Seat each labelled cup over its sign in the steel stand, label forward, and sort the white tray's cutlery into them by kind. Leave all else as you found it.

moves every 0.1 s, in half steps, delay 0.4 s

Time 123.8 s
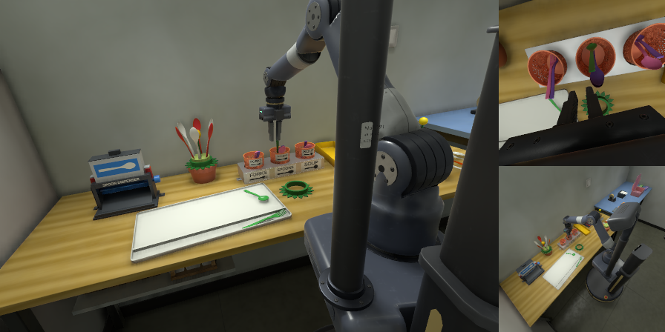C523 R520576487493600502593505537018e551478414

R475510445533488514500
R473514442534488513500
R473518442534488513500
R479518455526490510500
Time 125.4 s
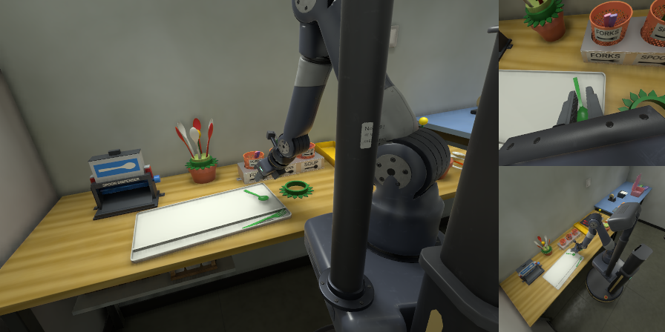C523 R501601449454568557577498564018e536478405

hold
hold
hold
R501500502
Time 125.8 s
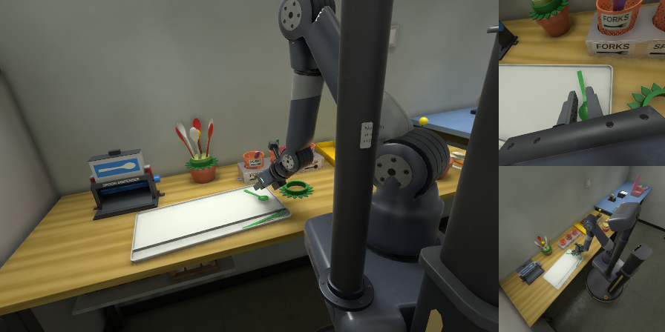C523 R500603447451566557576500565018e534481407

hold
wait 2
R499508503
R494518507
R490528511
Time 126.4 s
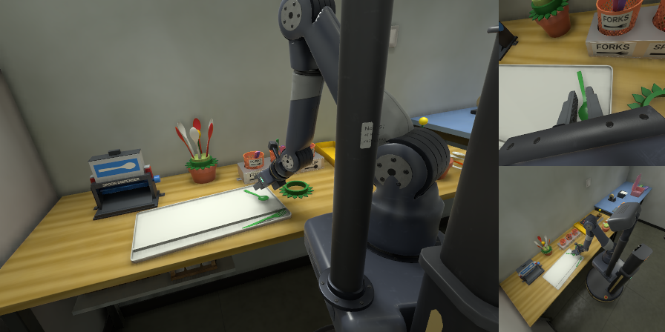C523 R500604448451566557576500565018e534481408

R490536511500500500497
R494534507500500500496
R499524503500500500497
R502512499
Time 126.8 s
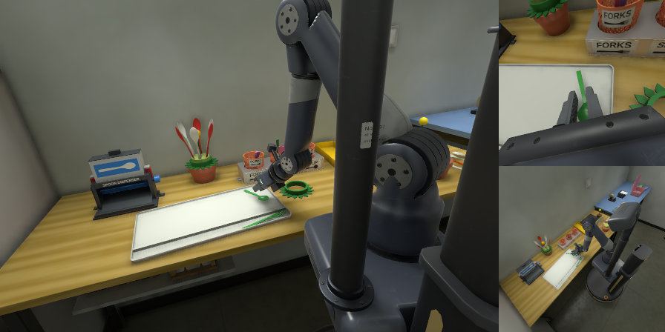C523 R499607449451566557576500565018e532485411

R502502499500500500497
R502500499500500500500
R504500498500500500497
hold
